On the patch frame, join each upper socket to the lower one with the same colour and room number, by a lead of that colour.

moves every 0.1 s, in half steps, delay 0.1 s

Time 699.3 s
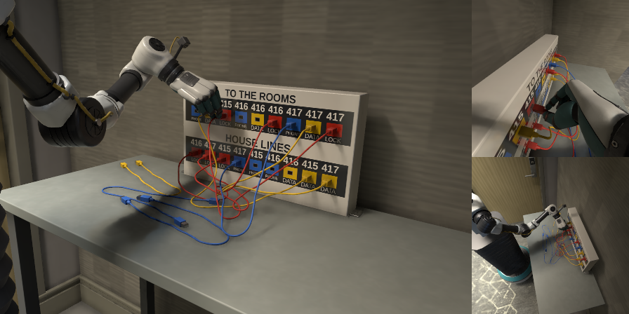C515 R488538505538583540578495438000t515536624i516555626m507544574r490540566l479539559e423533433

Rt501507498i501493497m500500499r500501499l500501499
R498496499m500500498r500501498l500501498
R500496500t501508498i501492498m500500497r500500497
R502496501i501492498m500500497r500500497l501500498
R502496504
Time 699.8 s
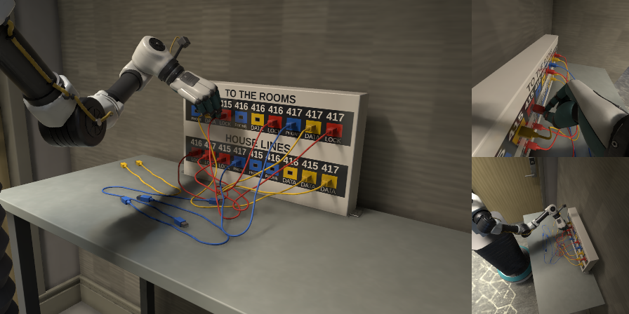C515 R488538504537584540578495438000t515538624i516553625m507544572r490541564l478540558e423533433

R502498510
R503498515
R503498518
R504498521
R504500527
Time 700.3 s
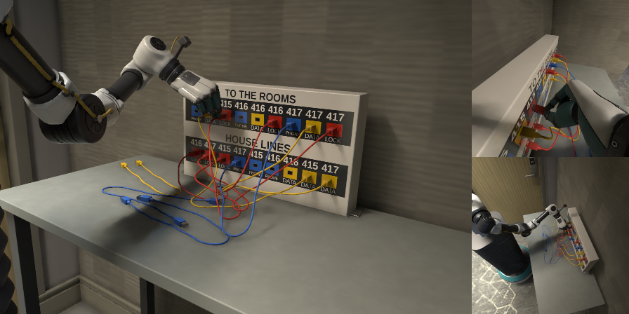C515 R489538505538584540578494438000t514540624i516552626m507544570r490540562l479540556e424531434

R507502529
R509502530
hold
Rm500500499
Ri502490497
